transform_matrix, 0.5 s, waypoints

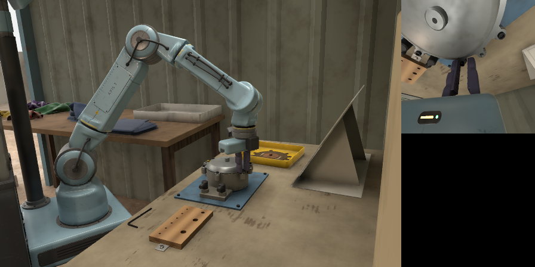R 458 -305 83, -1 -1 -100, 100 0 -1, 15. Base. Camera -101 -985 405, 51 83 -24, 85 -53 -4
matrix: -0.005 1.000 -0.010 0.458 1.000 0.005 -0.006 -0.305 -0.006 -0.010 -1.000 0.083; gripper: 0.015
base: 0.000 0.000 0.000

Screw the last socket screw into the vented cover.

matrix: -0.020 1.000 0.001 0.454 1.000 0.020 -0.003 -0.314 -0.003 0.001 -1.000 0.082; gripper: 0.012
base: 0.001 0.000 0.002
